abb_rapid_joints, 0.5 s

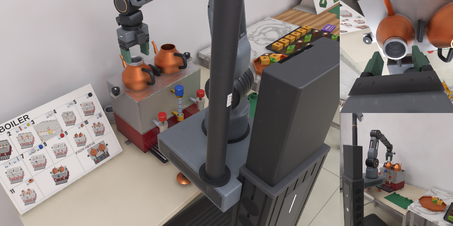R joints -17 2 115 0 63 12, 409 107 1111, 0 0 -100, 10 -100 0, 69. Torso joints 544. Base. Camera -422 564 1604, 63 -45 -63, -61 -79 -5
MoveAbsJ [-17.2,2.0,114.9,-0.3,62.9,11.9], vmax, fine, tool0;
g_MoveTo 68.9;
Set_torso [543.6];
Set_base [0.0,0.0,0.0];

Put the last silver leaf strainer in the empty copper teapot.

MoveAbsJ [-17.0,-5.5,119.6,-0.1,66.2,8.9], vmax, fine, tool0;
